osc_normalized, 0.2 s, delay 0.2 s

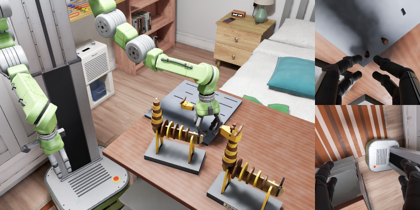R 389 -194 92, -23 0 -97, -97 1 23, 126, tips 18 -74 147, 18 74 147, -18 74 147, -18 -74 147. L 632 358 58, 18 -3 -98, 50 86 7, 21, tips 19 18 146, 18 -18 147, -18 -19 146, -18 18 146. Base. Camera 1160 -315 855, -62 48 -62, 63 78 -3

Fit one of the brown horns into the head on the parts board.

[0.000, 0.000, 0.000, 0.000, 0.000, 0.000, -1.00, 0.000, 0.000, 0.000, 0.000, 0.000, 0.000, 0.000, 0.000, 0.000, 0.000, 0.000, 0.000, 0.001, 0.004, -0.020, 0.000, 0.000, 0.000, 0.86, 0.000, -0.012, 0.000, 0.000, 0.000, 0.000, 0.000, 0.010, 0.000, 0.000, -0.009, 0.000, 0.000, 0.000, 0.000]
